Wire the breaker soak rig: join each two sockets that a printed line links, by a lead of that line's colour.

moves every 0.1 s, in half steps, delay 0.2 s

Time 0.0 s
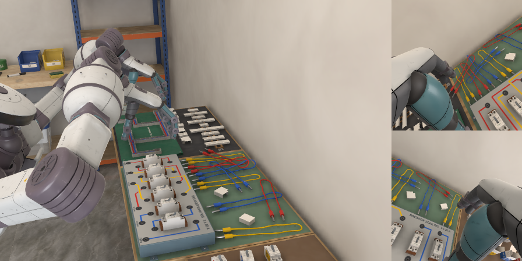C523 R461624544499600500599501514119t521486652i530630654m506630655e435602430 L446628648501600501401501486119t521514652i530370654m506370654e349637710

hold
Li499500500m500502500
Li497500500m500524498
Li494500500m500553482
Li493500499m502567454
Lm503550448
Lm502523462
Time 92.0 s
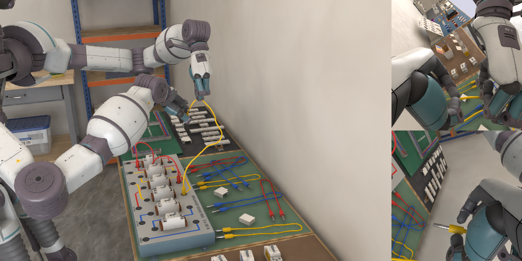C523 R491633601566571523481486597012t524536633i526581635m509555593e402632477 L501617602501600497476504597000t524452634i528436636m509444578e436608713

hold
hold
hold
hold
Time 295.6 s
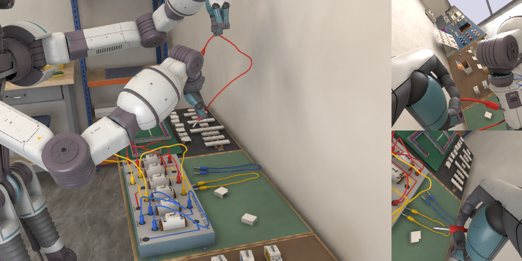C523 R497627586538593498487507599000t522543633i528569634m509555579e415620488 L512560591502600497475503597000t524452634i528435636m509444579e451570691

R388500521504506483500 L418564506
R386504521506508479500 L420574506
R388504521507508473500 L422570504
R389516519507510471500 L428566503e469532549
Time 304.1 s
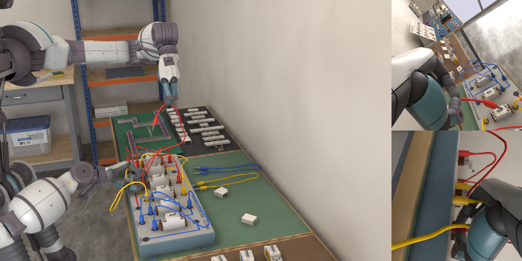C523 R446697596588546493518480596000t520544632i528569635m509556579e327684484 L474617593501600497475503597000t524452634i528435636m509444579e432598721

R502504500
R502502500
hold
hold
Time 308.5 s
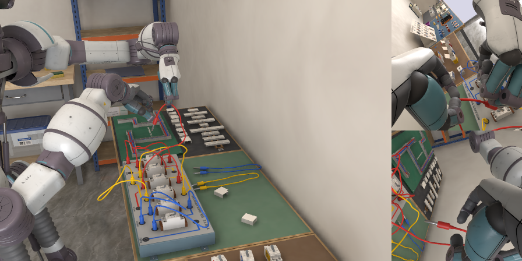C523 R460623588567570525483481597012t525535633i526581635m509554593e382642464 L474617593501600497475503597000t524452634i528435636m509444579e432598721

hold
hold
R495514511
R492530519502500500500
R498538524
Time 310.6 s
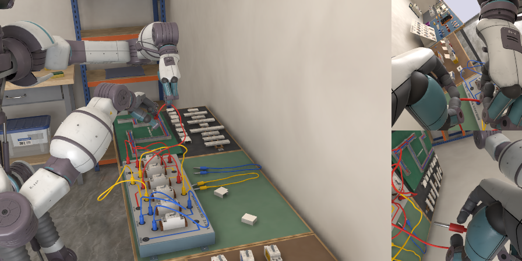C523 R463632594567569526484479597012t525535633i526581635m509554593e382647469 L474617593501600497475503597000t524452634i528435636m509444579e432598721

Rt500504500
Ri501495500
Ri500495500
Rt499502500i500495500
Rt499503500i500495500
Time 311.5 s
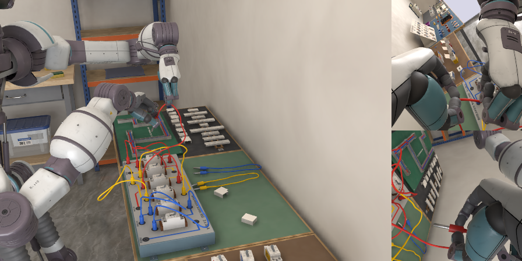C523 R463632594567569526484479597002t524541634i527571636m509554593e382647469 L474617593501600497475503597000t524452634i528435636m509444579e432598721

Rt503521488i504480487
Rt503520489i504481488m500500496
Rt503521490i504480488m500500496
Rm500500496
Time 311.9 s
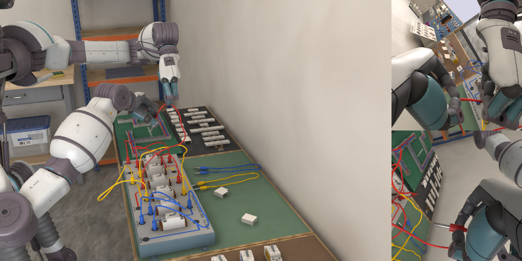C523 R463632594567569526484479597000t524543631i528570635m509553589e382647469 L474617593501600497475503597000t524452634i528435636m509444579e432598721

Rm500500496
hold
Ri504479487m500500496
hold
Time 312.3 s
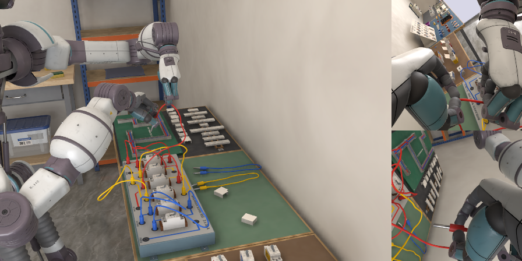C523 R463632594567569526484479597000t524543632i528570635m509554583e382647469 L474617593501600497475503597000t524452634i528435636m509444579e432598721

Rm500501497
hold
hold
R495500494m500502499 L497500494t504478486i505520486
R493500489 L493500489t502488492i502509492m500501505
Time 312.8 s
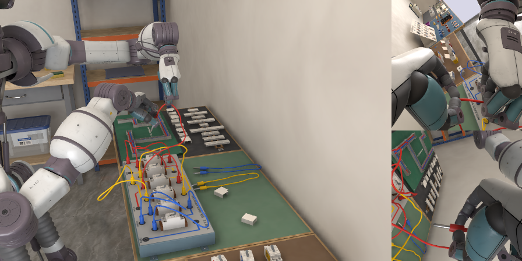C523 R463632594567569526484479597000t524543632i527570635m509555580e382647469 L474617593501600497475503597000t524452634i528435636m509444579e432598721

R490500483 L488500483t500503497i499494498m500501511
R486500477 L486500477t500510499i498486499m500499510
R481500470 L483500470t500512500i498485500m499500510
R478500460 L485498467i499490502m500501504
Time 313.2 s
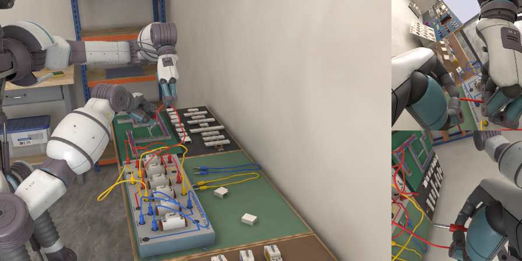C523 R461632590567569526484479597000t524543632i527570635m509556579e379647466 L472617589501600497475503597000t524454632i527430634m509445588e433599719

R472496442501498494500 L512496483t500503501m500501503
R467496427503498488500 L547494505i500501501m500500501
R461506415502500482500e389490431 L578490520i500501500
R459520414504500478500 L599488528
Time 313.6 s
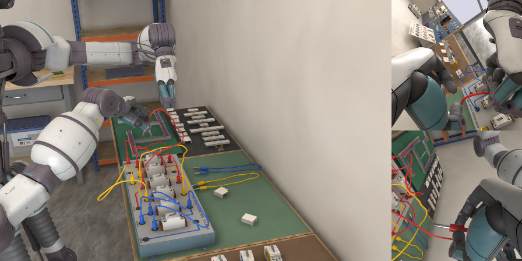C523 R455631579570566527482479596000t524543632i527570635m509556579e366644455 L475616586501600497475503597009t524463633i526420636m509446592e436599715

R465552427504500476500 L607488530
R475582446503500474500 L607490530e518490478
R485602471503498474500 L606500534500498498500e516490480
R493608491503498474500 L600512540500496498500
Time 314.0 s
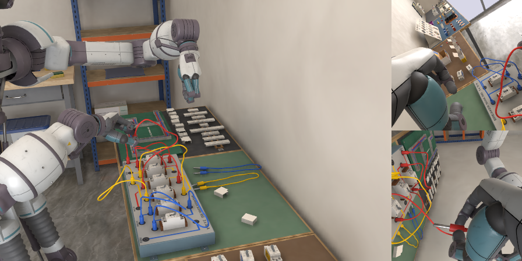C523 R448641563581551528479480596000t524543632i527570635m509556579e338642443 L497614592500600497475503597009t524462633i526421635m508446593e439598711

R498610500504500478500 L577542549502496498500
R496608502502500484500 L552570557502496498500
R496606502501500490500e472532519 L530588559500494498500
R496600502e471546531 L518592559500494498500
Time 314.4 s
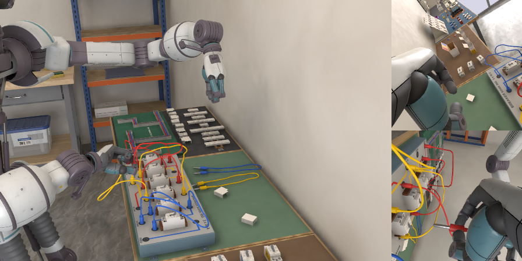C523 R447664562588537530476481595000t524543632i527570635m509556579e326646443 L515622602500600497473503596009t524462633i526421635m508446593e439601711

R496586500e473546533 L512596557500496500500
R498566500e479538528 L512594557500496500500
R500538500e488522517 L513596555500494500500
Re496506504 L515596555500494498500
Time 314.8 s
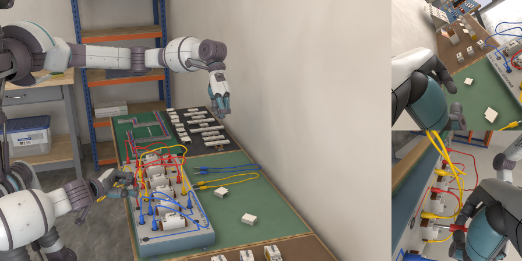C523 R447682562589535530476481595000t524543632i527570635m509556579e320656450 L518643615501600497469503595009t524462633i526421635m508446593e432608718

L513598551500496498500
L511604545502496500500
L507604531e484528504
L504606518500498500500e488530497
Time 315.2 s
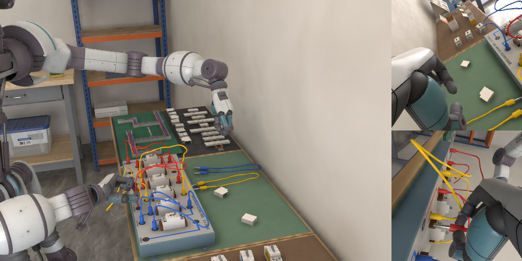C523 R447684562589535529476482595000t524543632i527570635m509556579e319657450 L521664626501600497466503594009t524462633i526421635m508446593e426615722

L503610506e491536491
L500612502
L500594500
L500568500
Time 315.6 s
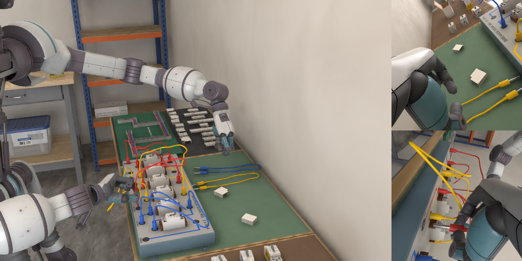C523 R447684562589535529476482595000t524543632i527570635m509556579e319657450 L522689628500600497465503594009t524462633i526421635m508446593e424622720

L500538500
hold
hold
hold
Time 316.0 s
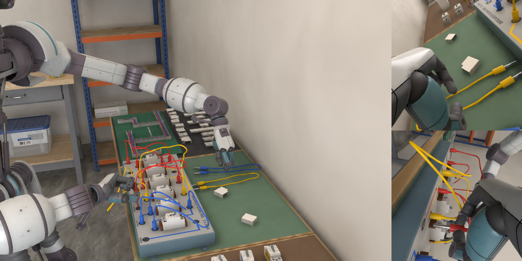C523 R447684562589535529476482595000t524543632i527570635m509556579e320657450 L522698628501600497465504594009t524462633i526421635m508446593e424627718

hold
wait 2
L498498500
hold
hold
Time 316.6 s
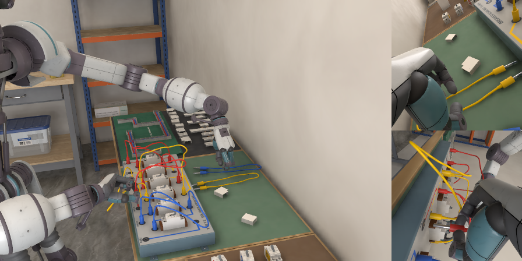C523 R447684562589535529476482595000t524543632i527570635m509556579e319657451 L522698628501600497465503594009t524462633i526421635m508446593e424626718

hold
R502504500
R502508498502498500500
R502510498504500498500
R500512498
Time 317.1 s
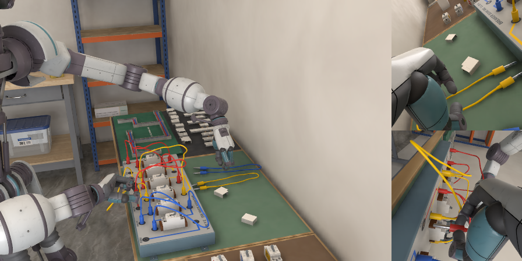C523 R447684562589535530475482595000t524543632i527570635m509556579e319658452 L522698628501600497465503594009t524462633i526421635m508446593e424626718

R500512498502500498500
R500512500502500498500
R500512500
R500512500
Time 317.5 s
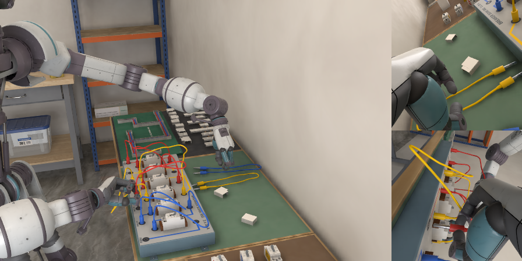C523 R447687561589533531475480595000t524543632i527570635m509556579e315662455 L522698628501600497465503594009t524462633i526421635m508446593e424626718

R500510500e500500502
R500510500
R500510500
hold
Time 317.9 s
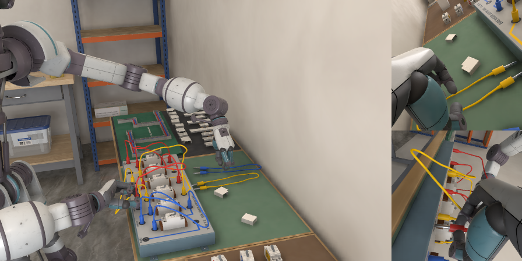C523 R447689561590532530475480595000t523543632i527570635m509556579e315663456 L522698628501600497465503594009t524462633i526421635m508446593e424626718

R500502500
hold
hold
R500502500500500502500
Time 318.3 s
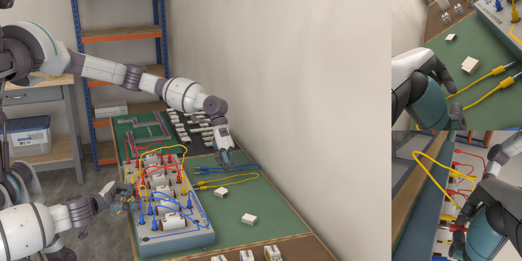C523 R447690561590532530475480595000t523543632i527570635m509556579e314664457 L522698628501600497465503594009t524462633i526421635m508446593e424626718

R500504500498500504500
R500508500499500506500
R502510500497500508500
R500510500497500510500
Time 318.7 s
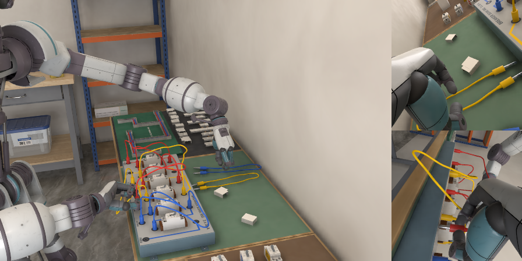C523 R447690561589534530476480595000t523543632i527570635m509556579e316662456 L522698628501600497465503594009t524462633i526421635m508446593e424626718

R500508498497500510500 L502500500
R500508498497500510500e528474477
R500514498e517486488
R500520500t505521489
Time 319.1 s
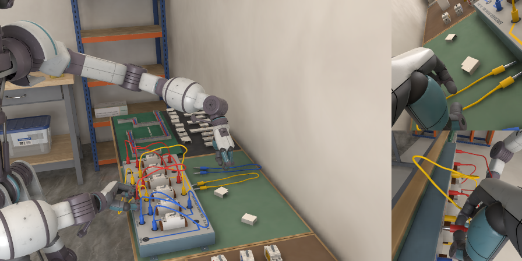C523 R447692561586541529477480595000t523543632i527570635m509556579e322657451 L522698628501600497465503594009t524462633i526421635m508446593e424626718

R498526500
R498534498
R500530498
R498520498
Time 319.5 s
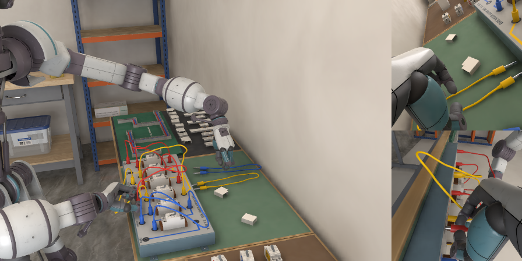C523 R447696561586543529478480595000t521544631i527570635m509556579e321659453 L521698628501600497465503594009t524462633i526421635m508446593e424627718

R498520500
hold
R498510500
R498504500
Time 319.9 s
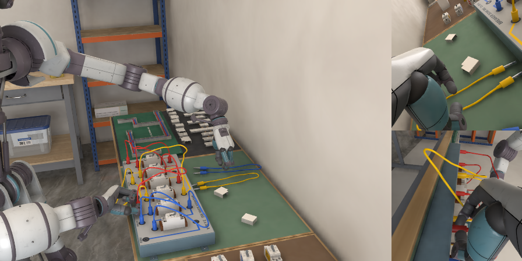C523 R447697561586543529478480595000t520544631i527570635m509556579e321659453 L521698628501600497465503594009t524462633i526421635m508446593e424627718

R500502500
hold
hold
R498504498500500500500
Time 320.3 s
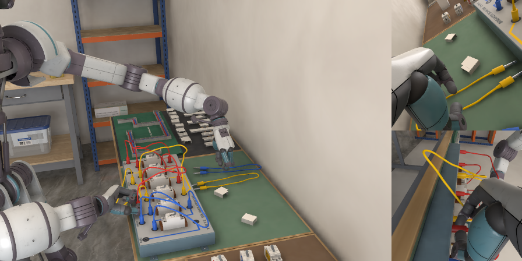C523 R447697561585543529478480595000t520544631i527570635m509556579e321659452 L522698628501600497465503594009t524462633i526421635m508446593e424627718

hold
Rt507520490 L498504500
R498502498t506514494i503486491m500499503 L489524495500496500500
R498500498t504502499i500499497m500498509 L483544492500494500500
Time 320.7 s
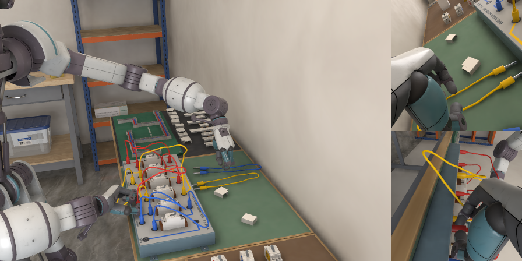C523 R447697561585543529478480595000t520544631i527570635m509556579e321659452 L522698628501600497465504594009t524462633i526421635m508446593e424626718

R496498498t504493502i499509500m500499508 L483554492
R496496498t504491502i499511500m500499510 L487548493500498498500
R492482499t503491502i499511500m500500507 L492540497e496508498
R488462497t500496501i499505501 L496528500500498500500e500504496
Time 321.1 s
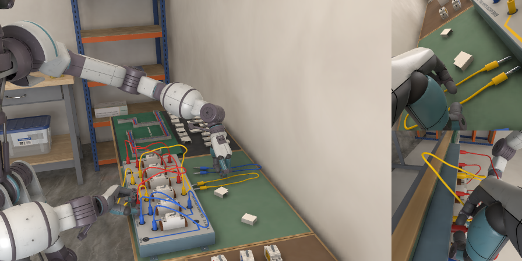C523 R447696561585543529478480595006t524539633i526577635m509554588e321658452 L519708626501600497462504592009t524462633i526421635m508446593e422631718

R479438494i500501500e504448459 L500512500
R469422493t499501500i500498501e503432449
R469408493i500499500
R477400494498498502500i500499500
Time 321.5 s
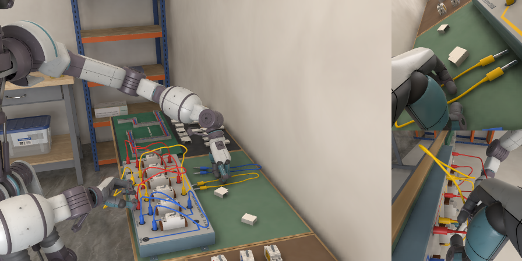C523 R442684560585543529478480595013t524535634i526582635m509554593e322648444 L518711626501600497461504592009t524462633i526421635m508446593e421631717

R490394497497498508500
R498400500495500513500
R502438500
R502480500
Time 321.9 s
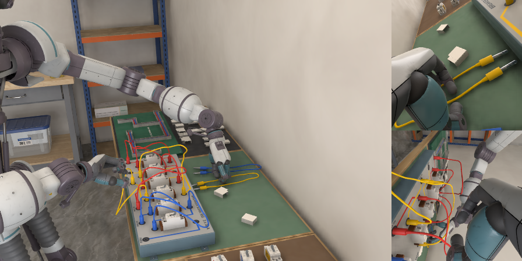C523 R439661559583548529478481596012t524535634i526581635m509554593e324637437 L518711626501600497461504592009t524462633i526421635m508446593e421631717

hold
hold
hold
R502454502497498510500 Lt500498500i500503500
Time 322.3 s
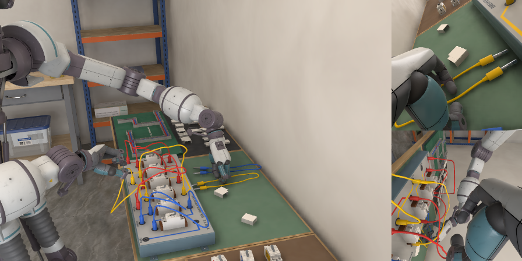C523 R439659559582549528478481596012t524535634i526581635m509554593e325636437 L518711626501600497461504592008t524462633i526421635m508446593e421631717

R508408503492498519500 Lt500496500i500505500
R523392514488498523500
R543406526490498525500 Lt500496500i501505500
R564430542490498525500 Lt500497500i501505500
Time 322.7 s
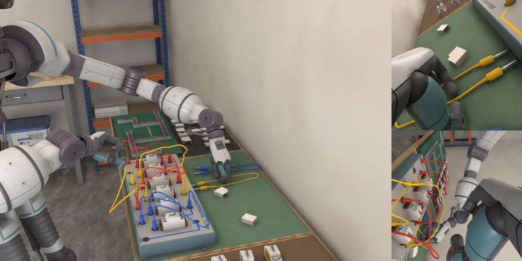C523 R440644560576559527479484596012t524535634i526581635m509554593e336633437 L518711626502600497461504592003t524459633i527425635m508446593e421631717

R584456552488498525500 Li501505500
R590478559489498527500 Lt500497500i500505500
R593490561488498525500 L500502502t500496500i500505500
R591496563490496523500 Lt500496500i500504500
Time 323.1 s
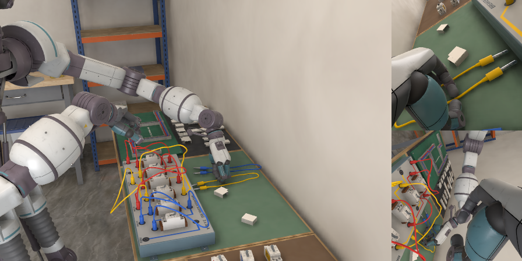C523 R456634570562575523480487597012t524535634i526581635m509554593e369633449 L518711626501600497461504592000t524456633i528431635m508446593e421631717

R591496563490498521500 Lt500496500i501505500
R591502561490498519500 Lt500496500
R586510560492498517500 Lt500495500i501504499
R573534549495500511500 Lt500495499
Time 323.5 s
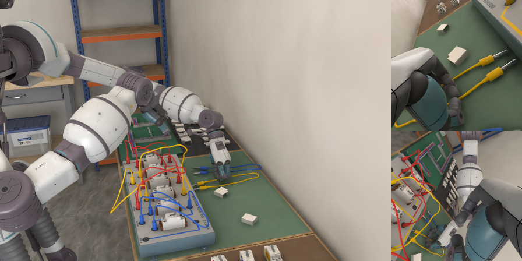C523 R476634583548586518479491597012t524535634i526581635m509554593e396629467 L518711626501600497461504592000t524453634i528435636m508446593e421631717

R556556537498500504500 Lt500495497i500505497m500500499
R528564519500500502500 Lt501487492i502513492m500500497
R508556503 Lt503479486i504520486m500501496
R502532498 Lt504477485i505522484m500500496
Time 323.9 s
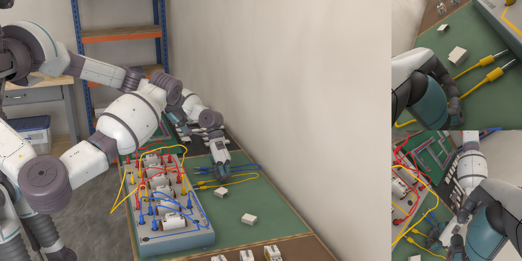C523 R488644592542590516479492597012t524535634i526581635m509554593e404630479 L518711626501600496461504592000t524451634i528434636m509446592e421631717

R498512498 Lm500500496
Lm500500496
R500502500 Lm500500496
Lm500500496
